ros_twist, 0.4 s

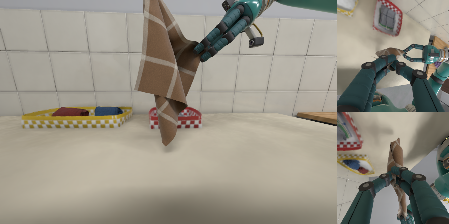R 457 -96 1010, -11 72 -68, -99 -12 3, 0, tips 0 -4 146, 12 4 147, -12 3 148. L 418 42 1136, 34 -43 -84, 14 -86 49, 0, tips 0 4 145, 12 -1 147, -12 -3 148. Base. Head -3 12. Camera 185 -5 932, 98 -5 -21, -5 -100 0

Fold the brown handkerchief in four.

right_twist: {linear: {x: -0.024, y: -0.029, z: 0.041}, angular: {x: -0.26, y: -0.01, z: -0.09}}
right_gripper: {position: 0.000}
right_thumb: {thumb_x: 0.000, thumb_y: 0.000, thumb_z: 0.000}
right_index: {index_x: 0.000, index_y: 0.000, index_z: 0.000}
right_middle: {middle_x: 0.000, middle_y: 0.000, middle_z: 0.000}
left_twist: {linear: {x: -0.010, y: 0.010, z: -0.011}, angular: {x: 0.02, y: 0.25, z: 0.43}}
left_gripper: {position: 0.000}
left_thumb: {thumb_x: 0.000, thumb_y: 0.000, thumb_z: 0.000}
left_index: {index_x: 0.000, index_y: 0.000, index_z: 0.000}
left_middle: {middle_x: 0.000, middle_y: 0.000, middle_z: 0.000}
cmd_vel: {linear: {x: 0.000, y: 0.000}, angular: {z: 0.000}}
head: {pan: 0.00, tilt: 0.00}
